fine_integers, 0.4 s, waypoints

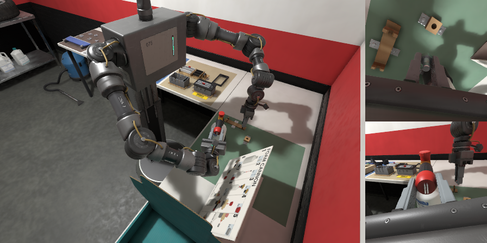R 501 6 221, -43 90 2, 90 42 15, 36. L 539 246 111, 5 -19 -98, 45 -87 20, 19. Base. Camera 775 -519 907, -48 49 -73, 72 69 -1
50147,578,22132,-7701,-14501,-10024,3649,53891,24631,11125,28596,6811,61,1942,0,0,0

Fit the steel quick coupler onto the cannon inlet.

50110,559,22186,-7685,-14465,-10039,2700,46770,24281,16242,23609,11449,-2052,0,-1,0,0
